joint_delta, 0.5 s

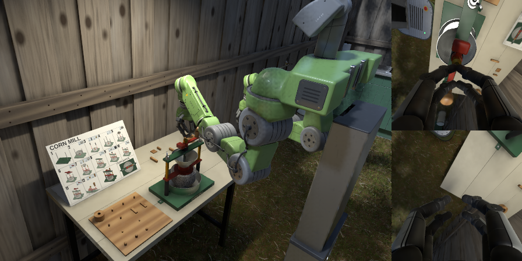R joints 23 -25 94 49 119 144 64, 458 -378 290, 8 -11 -99, 82 57 0, 19, tips 18 -18 146, 18 18 146, -18 18 146, -18 -18 146. L joints -20 10 74 32 65 -143 -85, 556 -11 318, 4 -17 -98, 96 27 0, 0, tips 18 5 147, 18 -7 148, -18 -7 147, -18 6 147. Torso joints 812. Base. Camera -210 862 932, 56 -69 -46, -75 -66 7

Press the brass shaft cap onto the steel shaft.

R499505497497500499501501t500500500i500500500m500500500r500500500 L501495473519481525478501t500496498i500508497m500505498r500494498 B500500500
